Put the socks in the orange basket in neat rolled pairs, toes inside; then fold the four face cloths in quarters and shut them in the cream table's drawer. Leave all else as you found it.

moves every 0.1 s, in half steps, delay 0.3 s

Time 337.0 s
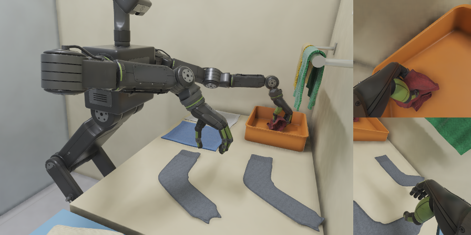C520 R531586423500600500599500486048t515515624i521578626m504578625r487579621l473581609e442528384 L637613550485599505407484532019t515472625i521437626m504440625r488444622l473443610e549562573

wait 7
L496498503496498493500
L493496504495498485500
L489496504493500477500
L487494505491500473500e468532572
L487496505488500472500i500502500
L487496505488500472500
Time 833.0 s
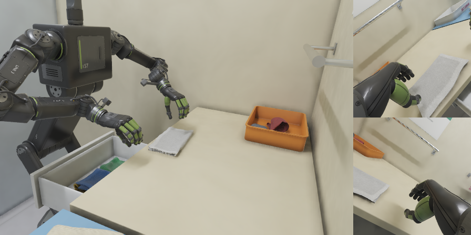C520 R467601456553585490578448466036t515521624i521572626m504572625r488572621l472575609e381555408 L505599520517596476431528566052t515487624i521420625m504420625r487419622l472417609e477560626

R471498449 L497498469512526502500
R470498450498502501500 L497498469510526502500
R468500451499502503500 L496498467511528504500
R470500450 L494498466512528503500e530478459
R470500450 L492498466512526502500
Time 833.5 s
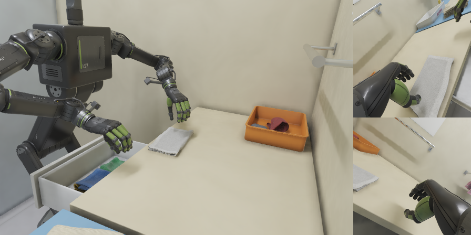C520 R459601441551585489579448466036t515521624i521572626m504572625r488572621l472575609e363543405 L505599512508598485450517585052t515487624i521420625m504420625r487419622l472417609e486555617

R469500454500502500500 L492498466512526502500
R473500464499502503500 L489500465511526504500
R481500471 L489500465511526504500
R488500481 L489500465507528501500
R491498489 L487502466506528499500
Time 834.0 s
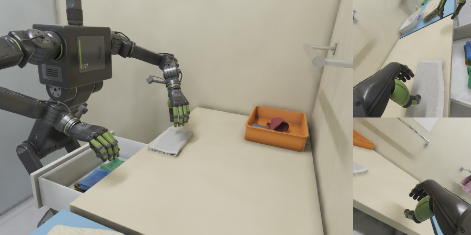C520 R451602428550586488579450466036t515521624i521572626m504572625r488572621l472575609e352533406 L503599502502600494473506596052t515487624i521420625m504420625r487419622l472417609e492551605

L485504465504528500500
L486504463504528500500
L485508461504528498500
L483510461504530498500
R499498503 L483512461504528500500
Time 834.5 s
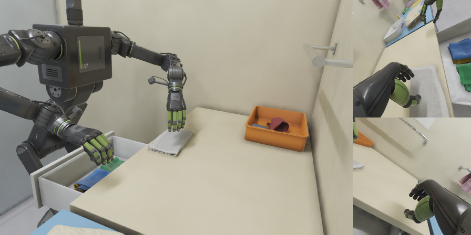C520 R449602425549586488580450466036t515521624i521572626m504572625r488572621l472575609e350531407 L500600492500600500498500600052t515487624i521420625m504420625r487419622l472417609e496550592

L484510463504526500500
L483510466504524498500
L485508471502520499500e498496455
L489506479502514499500
L493504483502512499500
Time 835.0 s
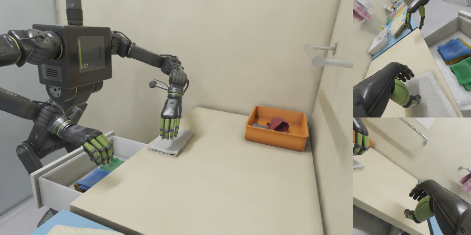C520 R449602425549586488579450466036t515521624i521572626m504572625r488572621l472575609e350531407 L496604482502600504523495597052t515487624i521420625m504420625r487419622l472417609e496551577

L493504490
L495500493500504500500
hold
hold
hold
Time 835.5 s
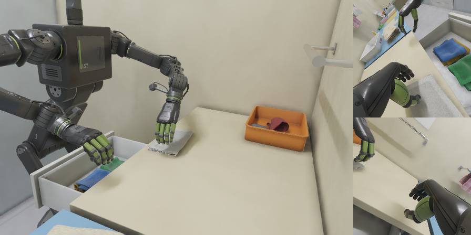C520 R449602425549586488580450466036t515521624i521572626m504572625r488572621l472575609e350531407 L494605477502600506533494594052t515487624i521420625m504420625r487419622l472417609e495550571

hold
hold
R502498504 L500500504
hold
R500496504
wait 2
L497510499
